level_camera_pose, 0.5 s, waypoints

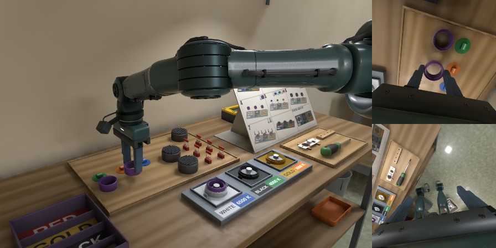R 714 136 836, 0 100 0, 100 0 -8, 110. L -139 392 696, -1 100 0, -65 -1 76, 47. Base. Camera 447, 1 37 93, 100 -1 0
R678534459500600500600500492110 L465598424499600500435499576047 B500500500

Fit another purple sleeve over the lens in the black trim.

L488590425500600500435499576043
